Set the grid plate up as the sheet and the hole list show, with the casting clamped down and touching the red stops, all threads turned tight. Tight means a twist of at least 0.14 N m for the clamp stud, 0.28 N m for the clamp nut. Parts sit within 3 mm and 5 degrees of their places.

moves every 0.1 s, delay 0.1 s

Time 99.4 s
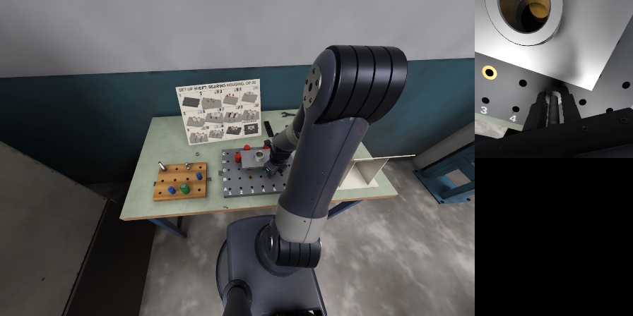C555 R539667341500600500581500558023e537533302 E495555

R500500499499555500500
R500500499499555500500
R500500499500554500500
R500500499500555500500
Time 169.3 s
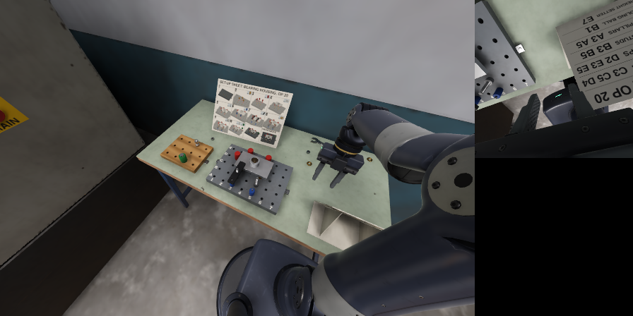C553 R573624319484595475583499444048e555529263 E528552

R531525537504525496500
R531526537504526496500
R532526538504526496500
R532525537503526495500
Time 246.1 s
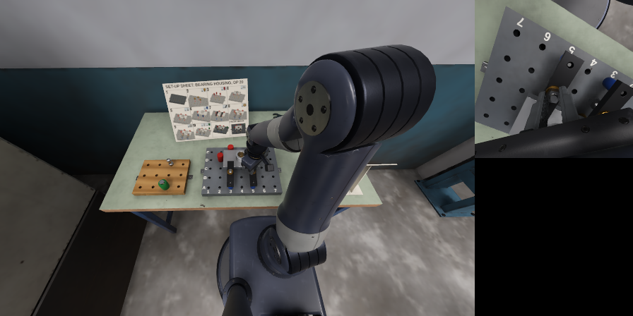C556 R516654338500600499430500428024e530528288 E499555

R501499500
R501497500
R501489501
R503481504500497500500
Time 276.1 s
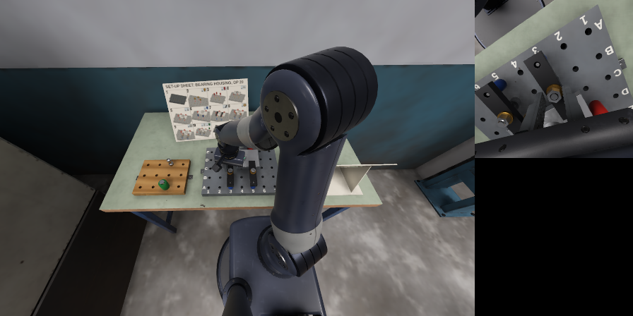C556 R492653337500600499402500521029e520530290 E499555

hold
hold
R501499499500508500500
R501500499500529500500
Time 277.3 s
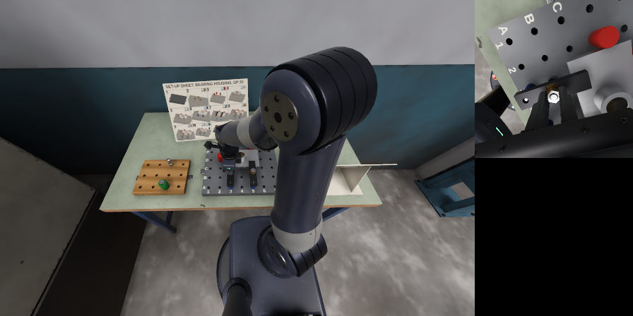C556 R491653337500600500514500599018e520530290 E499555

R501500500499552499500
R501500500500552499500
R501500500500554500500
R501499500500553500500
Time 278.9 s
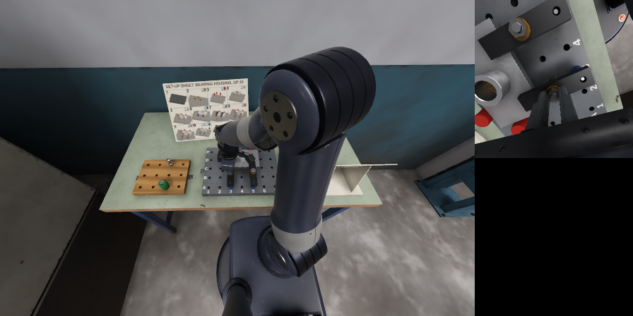C556 R491654337500600499478499402018e520530290 E499555

R502499500500545500500
R501499499500525500500
hold
hold
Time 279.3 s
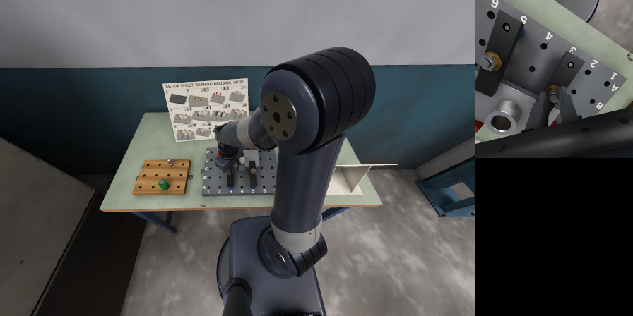C556 R491654337500600500433500426018e520530290 E499555

R502499499500500500511
hold
R501499500
hold
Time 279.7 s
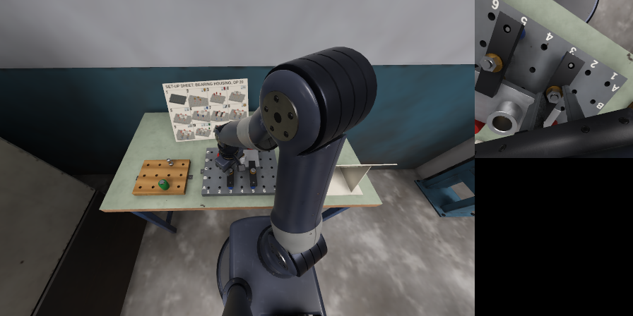C556 R492653337500600500433500426029e520530290 E499555

R500500500499498500500
R501500499500480500500
R501500500500458500500
R501499500500446500500
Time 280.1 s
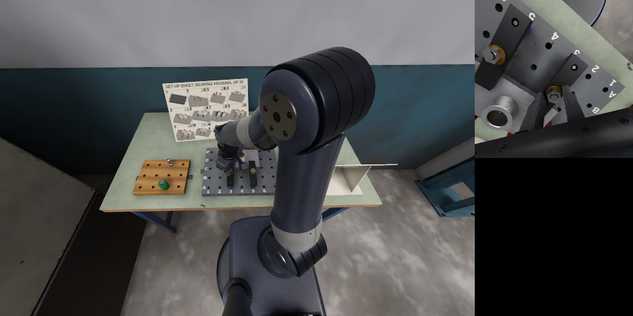C556 R492654337500600499450500413029e520530291 E499555

R501499500500444501500
R501500499500443501500
R501500499500442500500
R500500500500442500500
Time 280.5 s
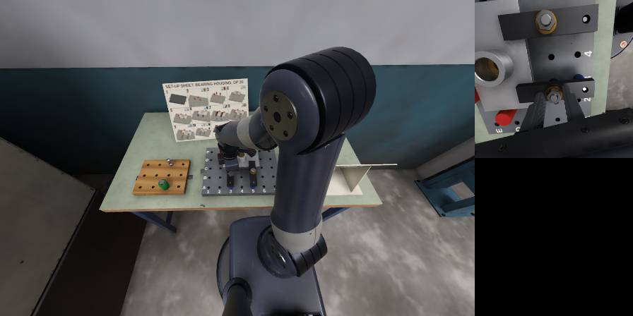C556 R491654337500600499532499405029e520530291 E499555

R500499500500441500500
R501499500500442500500
R501499499500443500500
R501500499500444500500
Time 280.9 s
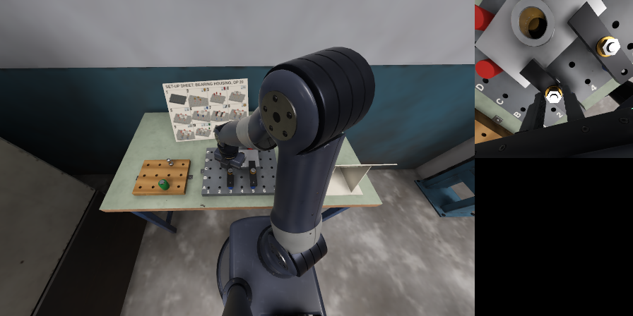C556 R491654337500600499593499465029e520530291 E499555

R501500500500442500500
R501500500500442500500
R501499500500442500500
R501499499500442500500
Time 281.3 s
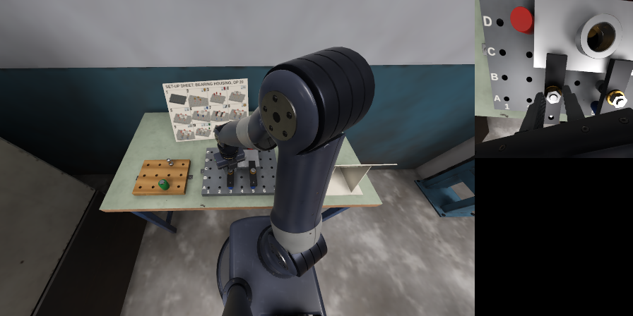C556 R491654337501600500587500549029e520530291 E499555

R501500500500443500500
R500500500500443500500
R500499500500443500500
R501499499500443500500
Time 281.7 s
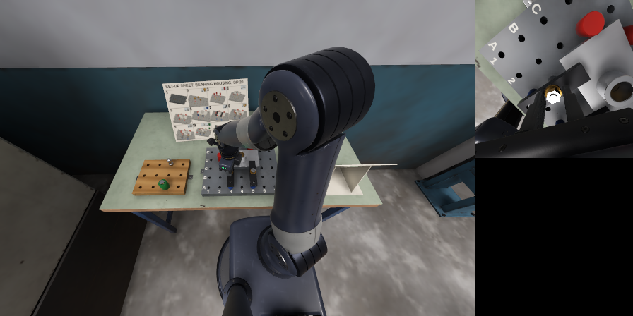C556 R491654337501600500519500598029e520530291 E499555

R501500499500442500500
R501500500500443500500
R501500500500443500500
R501499500500442500500
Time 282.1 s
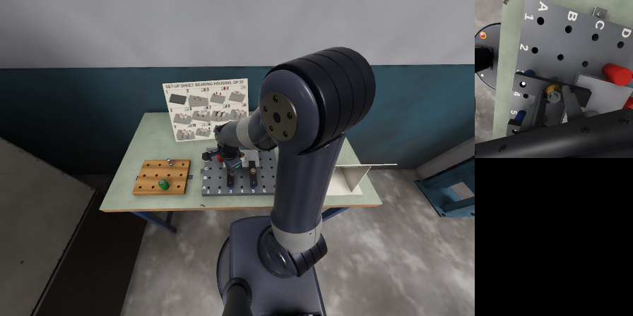C556 R491654337500600500437500578029e520530290 E499555

R501499499500444500500
R501499500500463500500
R500500500500484500500
hold
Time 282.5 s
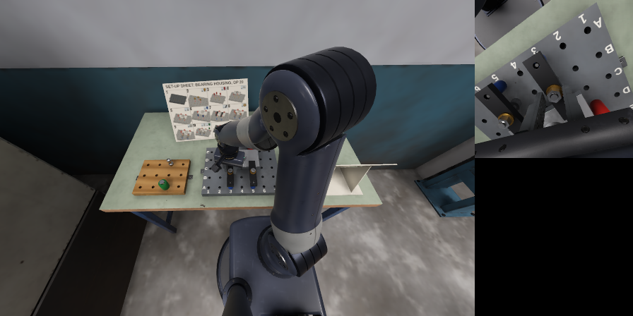C556 R491654337500600500402501522029e520530290 E499555

hold
R501499499500501501471
hold
R501500500500500500500
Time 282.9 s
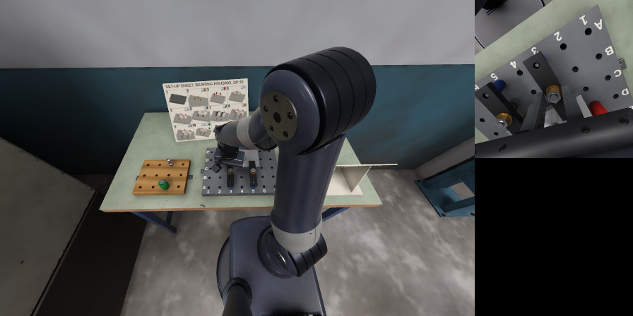C556 R491654337500600500402500521023e520530290 E499555

R501500500
R501500500500502500500
R501500500500519500500
R501500500500540500500
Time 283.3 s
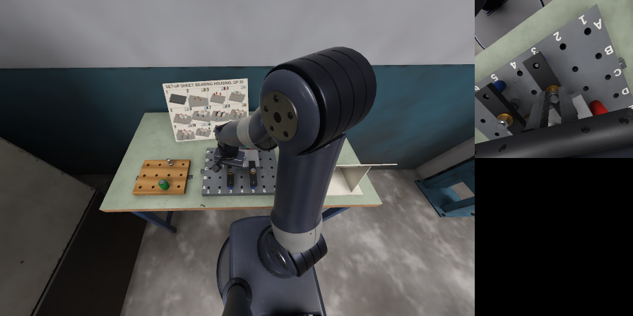C556 R491654337500600499403500526018e520530290 E499555

R501500500500552500500
R501500500500555500500
R501500500500555500500
R501500500500554500500
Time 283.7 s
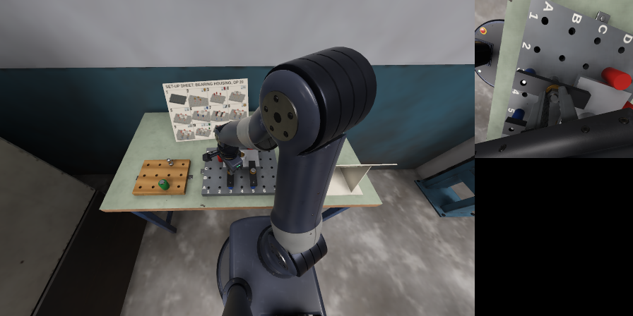C556 R491654337500600500449500586018e520530290 E499555

R501500500500554500500
R501500500500554500500
R501500500500555500500
R501500500500555500500
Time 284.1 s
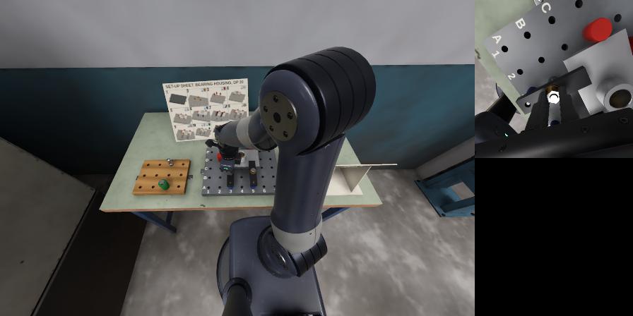C556 R491654337500600500528500596018e520530290 E499555

R501500500500554500500
R501500500500554500500
R501500500500555500500
R501500500500555500500
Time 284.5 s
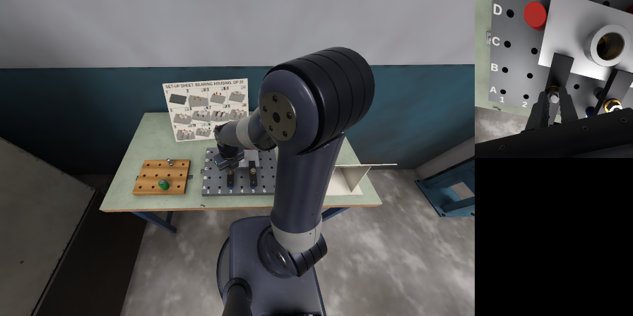C556 R491654337501600500590500544018e520530291 E499555

R501500499500555500500
R501500499500553500500
R501500500500554500500
R501500500500555500500
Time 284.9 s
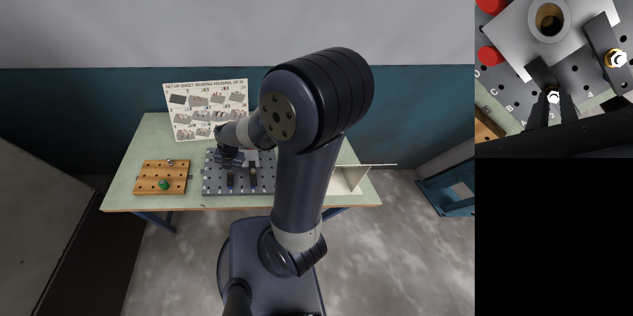C556 R491654337501600499593499464018e520530291 E499555

R501500500500554500500
R501500500500554500500
R501500500500554500500
R501500500500554500500
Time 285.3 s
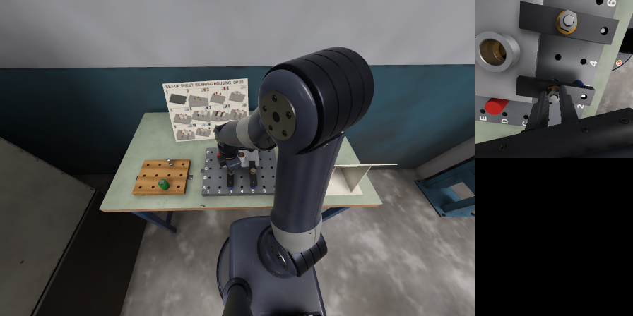C556 R491654337500600499537499407018e520530291 E499555

R501500500500546500500
R501500500500537500500
R501500500500533500500
R501500500500531500500
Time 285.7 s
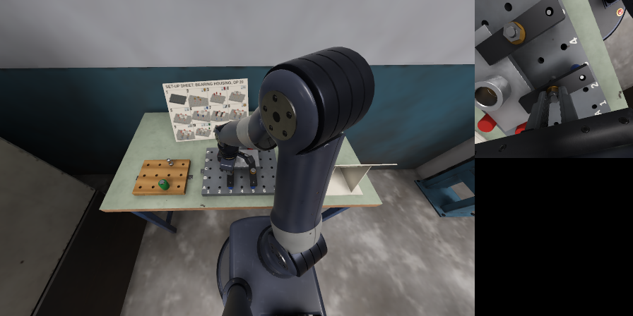C556 R491654337500600499474499403018e520530291 E499555

R501500500500521500500
R501500500500509500500
hold
hold
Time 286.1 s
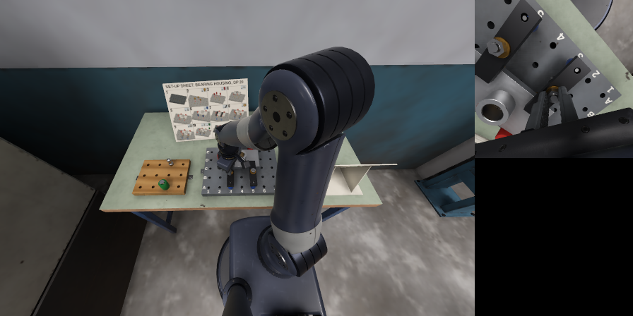C556 R491654337500600499453499412018e520530291 E499555

R501500500500502500517
hold
hold
hold
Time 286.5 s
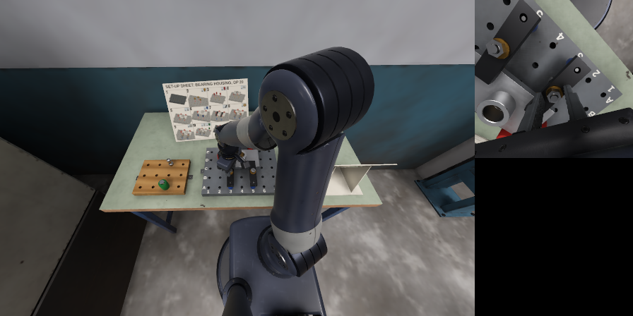C556 R491654337500600499451499413035e520530291 E499555

R500496500
R499488500500498500500
R493483501500493500500
R479486504500482500500
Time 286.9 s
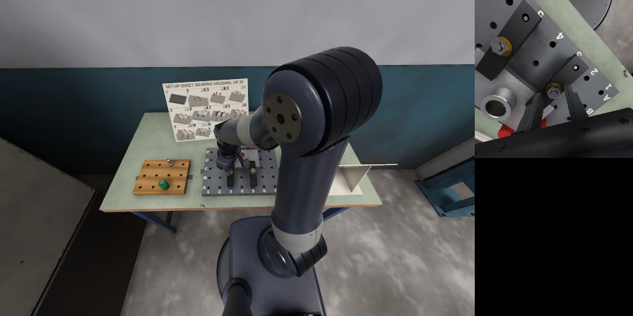C556 R491651338500600499453499412035e521530289 E499555

R465491508500471500500
R456497511500464500500
R454500511500462500500
R453501511500462501500
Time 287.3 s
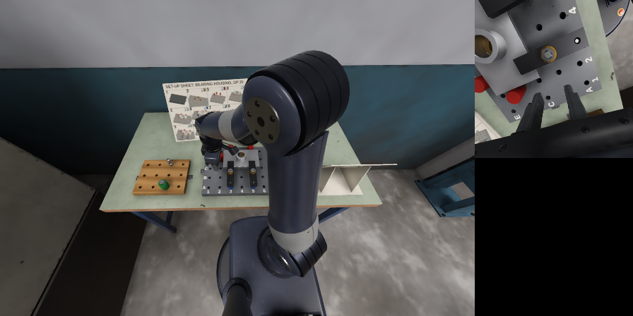C556 R475648342501600499497499400035e515532291 E499555

R451501512500461501500
R452501512500461500500
R452500512500460500500
R453500511500461501500
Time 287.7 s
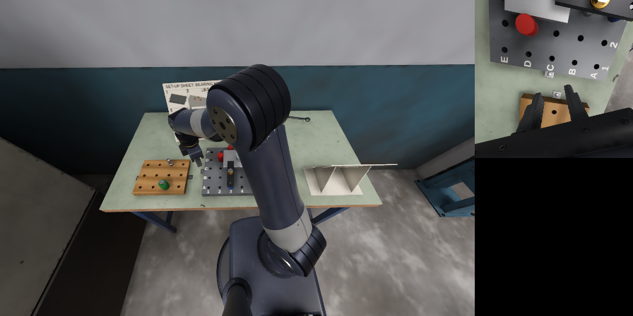C556 R453648347501600499554499416035e503539298 E499555

R452501512500461501500
R452501512500461501500
R454501511500462501500
R458502510500465501500
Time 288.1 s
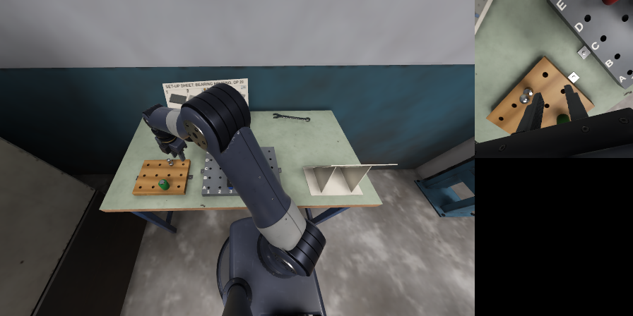C556 R432649352501600499592499461035e490549304 E499555

R465505508500470501500
R477509506500479500500
R487509503500488500500
hold
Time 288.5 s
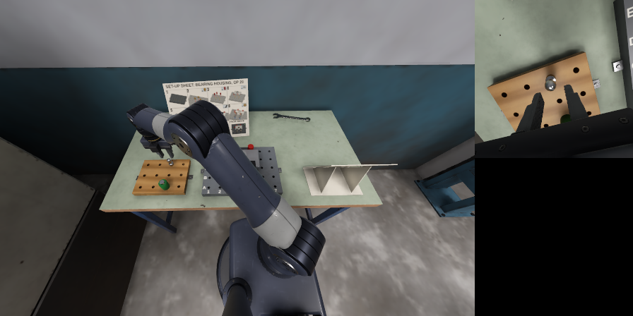C556 R418652356501600499600499499035e480560308 E499555

R500500499501499501500
hold
hold
R501511500
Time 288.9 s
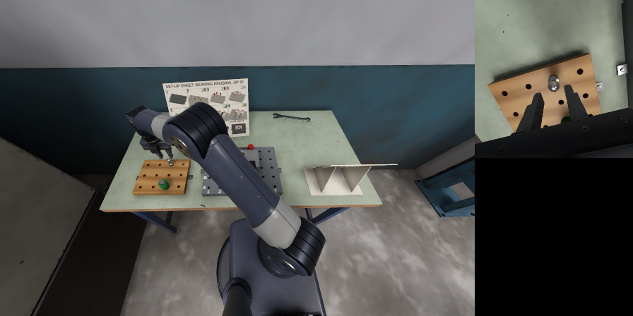C556 R417653356501600500600499502035e479561308 E499555

R501524500
R501529500
R501527500
R501522500
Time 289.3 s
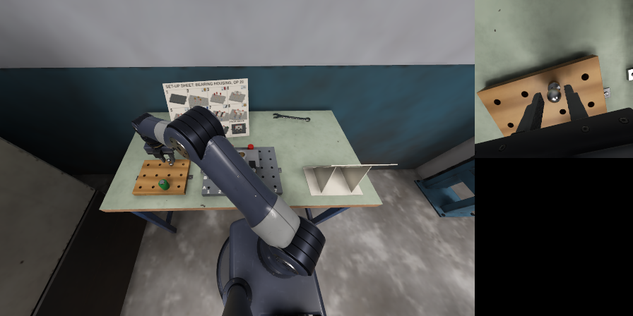C556 R417663356501600500600499501035e477564309 E499555

R502515499
R501506499
hold
R501499500
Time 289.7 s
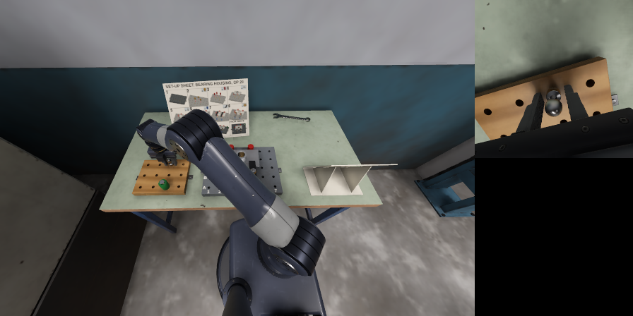C556 R417669356501600500600499501035e476567311 E499555

R501499500
R501499500500500500465
hold
R501499499
hold
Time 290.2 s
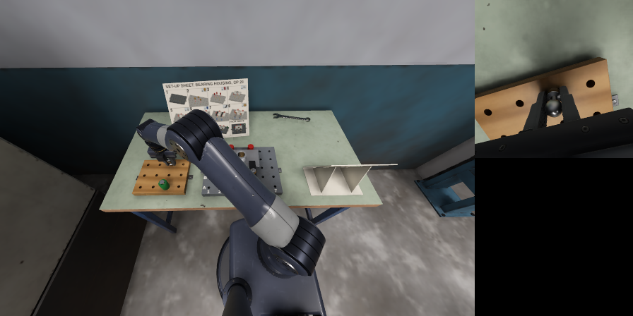C556 R417669356501600500600499501021e476568311 E499555

R501497499
R501486499
R503475499
R513472495
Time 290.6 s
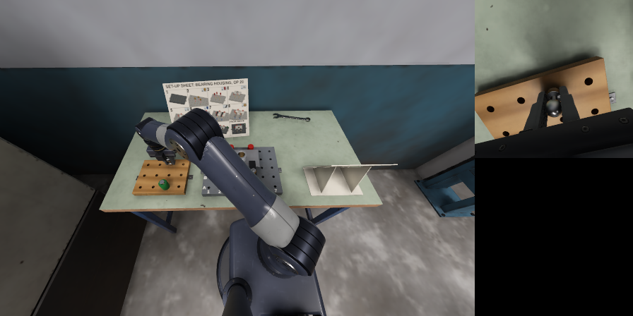C556 R418665356501600500600499501021e476566310 E499555

R525477490
R537485485
R546493482
R549498480
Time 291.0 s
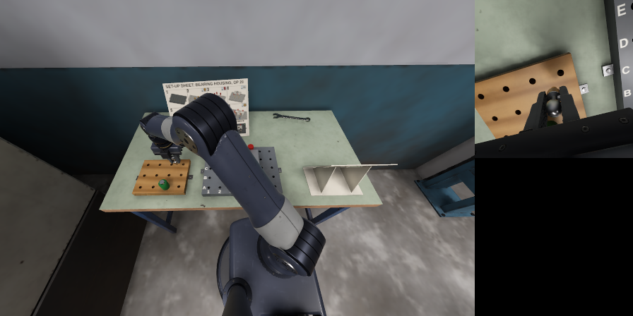C556 R430657351500600500600500501021e484555306 E499555

R550499480
R549500481
R549500481
R547502481
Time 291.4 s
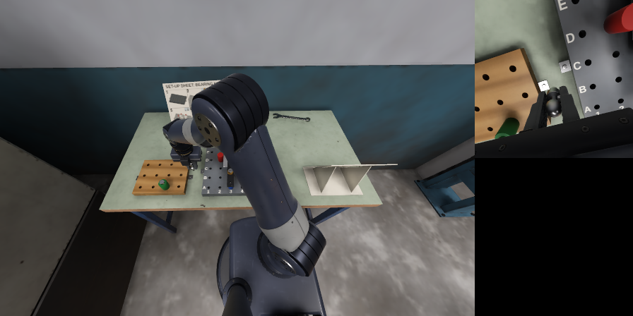C556 R451657343500600500600500501021e496543300 E499555

R542505484
R528510489
R514512495
R506508498
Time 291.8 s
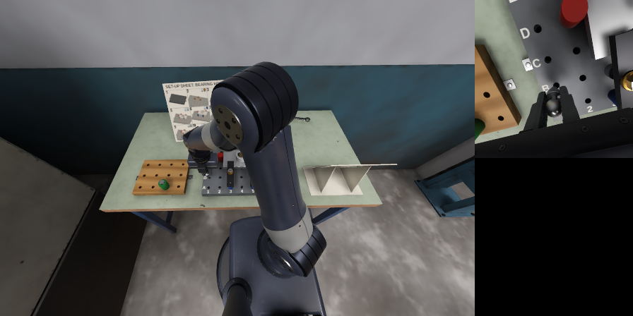C556 R466660337500600500600500501021e504537297 E499555

R502502499
hold
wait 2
R501500500
R501501500
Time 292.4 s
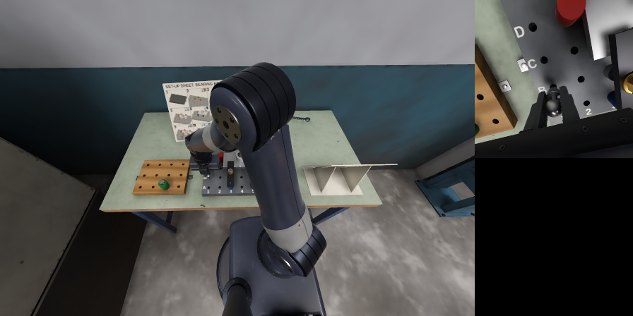C556 R467662337501600500600499501021e504538297 E499555

R501503500
R501504500
R501504499
R501504499
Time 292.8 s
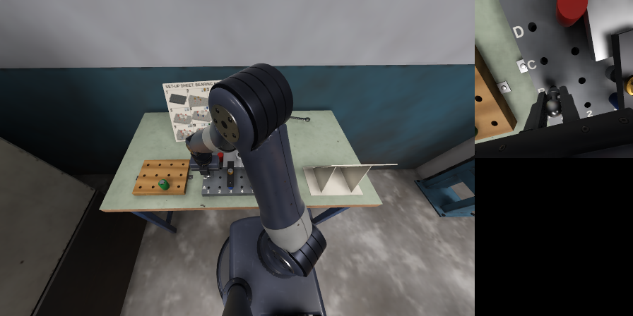C556 R467663337501600500600499501021e503538298 E499555

R501504499
R501504499499500500500
R501504499
R501504499
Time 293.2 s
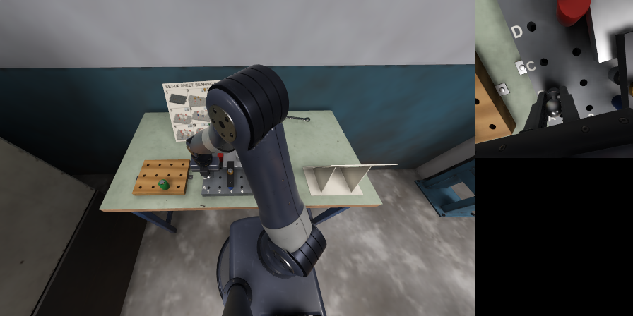C556 R467665337501600500600499501021e502539299 E499555

R501504499
R501504499
hold
hold
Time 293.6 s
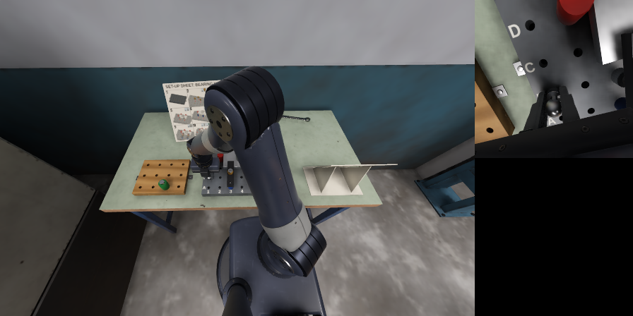C556 R467667337501600500600499501021e501540300 E499555

R501501499500500500528
hold
hold
hold
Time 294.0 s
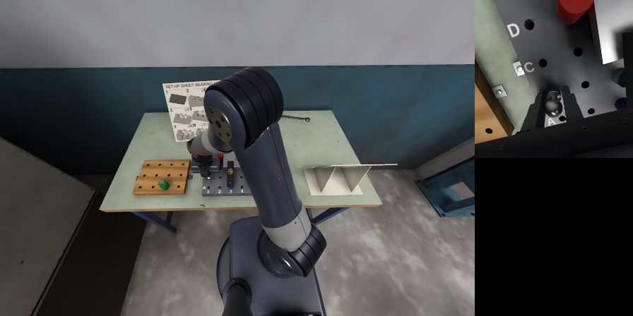C556 R467668337501600500600499501031e501540301 E499555

hold
hold
R501497500
R501485499
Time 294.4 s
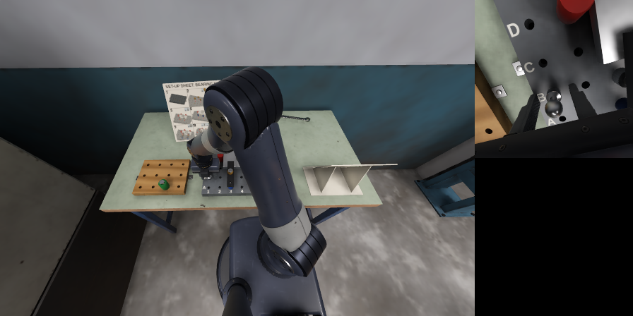C556 R467668337501600499600499501049e501541301 E499555

R501471499
R498460498
R491459497
R474468494
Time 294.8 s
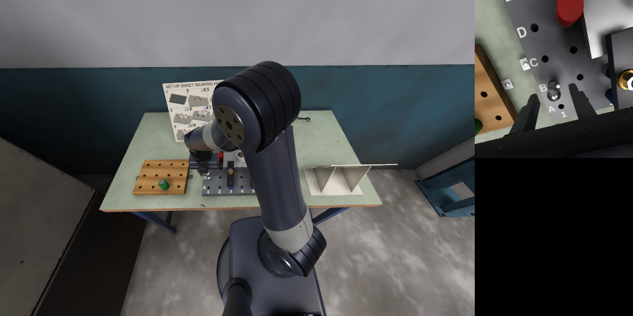C556 R466657336501600500600499501049e506536295 E499555

R459481491
R451492489
R449499488
R447502487
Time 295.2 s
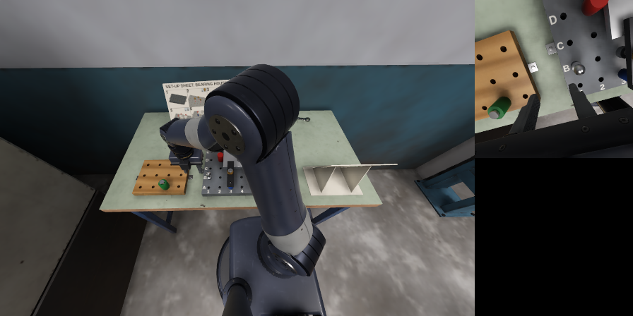C556 R450647333501600500600499501049e502536291 E499555

R449503488
R451507489
R454512489
R469522492
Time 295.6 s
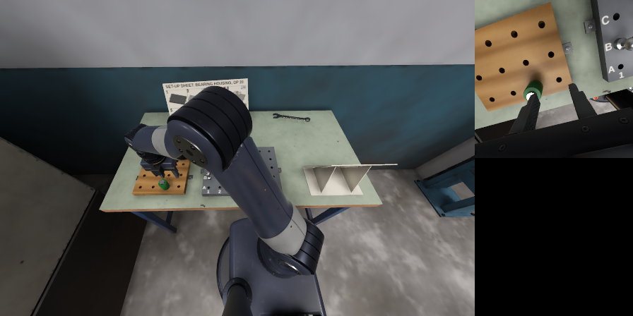C556 R427649328501600500600499501049e488544292 E499555

R484529496
R496528499
R500521500
R501511500
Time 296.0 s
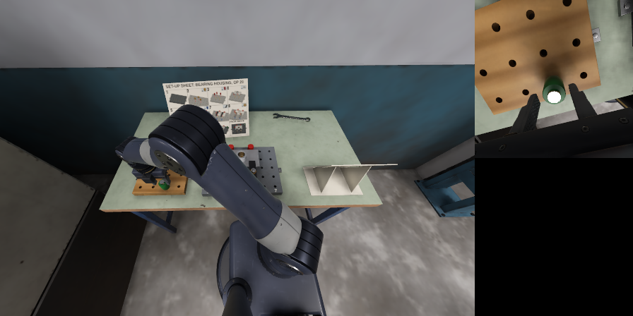C556 R418661326501600500600499501049e479552294 E499555

hold
hold
hold
hold
R501500500500500500460
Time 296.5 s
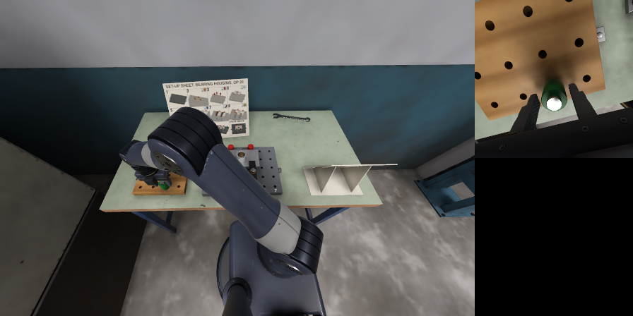C556 R418664326501600500600499501049e478554295 E499555

R501500500500500500460
R501499500500500500460
R501499499500500501464
hold
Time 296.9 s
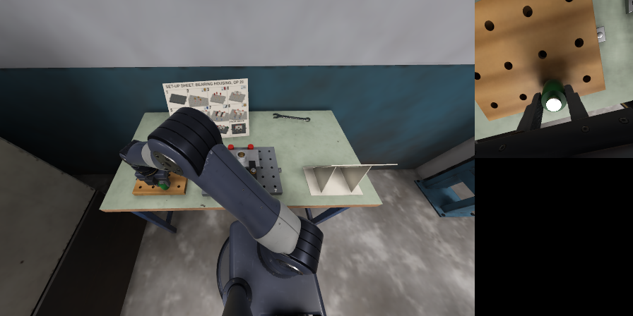C556 R418664326501600500600499501035e478554295 E499555

R501499499500500500500
R501492500
R501479500
R507466502
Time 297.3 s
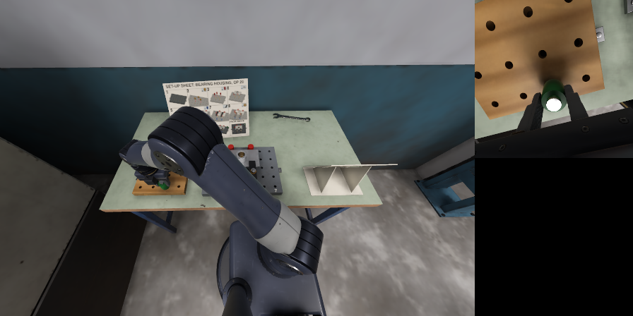C556 R418662326501600500600499501035e478553294 E499555

R517459506
R529463511
R539472515
R546482518
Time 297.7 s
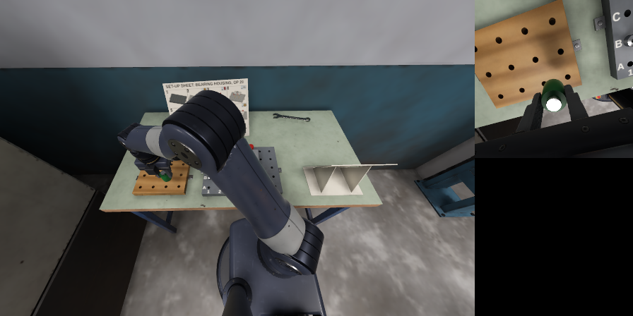C556 R427647330500600500600500501035e487545292 E499555

R548489519
R550492520
R550493519
R549494518
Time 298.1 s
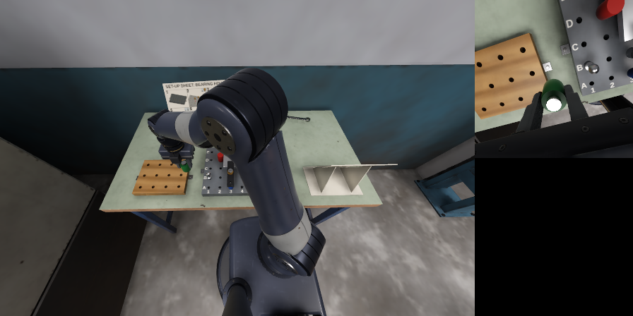C556 R448642338500600499600500501035e501537293 E499555

R549494519
R548494519
R550494520
R548494519
